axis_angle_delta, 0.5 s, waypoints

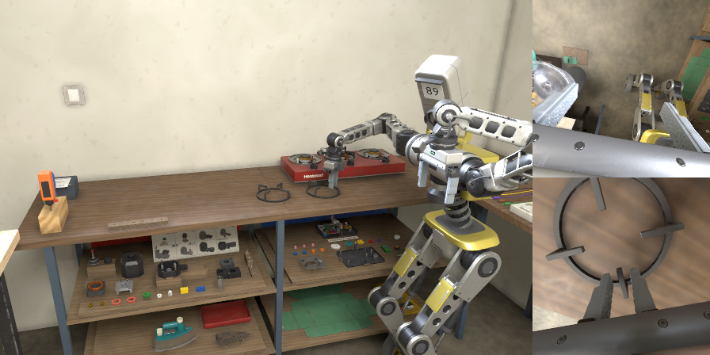R 261 -454 48, 0 0 -100, -76 -65 0, 24. L 321 346 344, 0 0 -100, 0 -100 0, 110. Base. Camera 1034 1285 789, -24 -90 -35, -97 25 1

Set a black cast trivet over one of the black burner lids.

right position: 0.0 0.0 -0.6; rotation: 0.06 0.03 1.00 0.5; gripper: 0.0
left position: 0.0 0.0 0.0
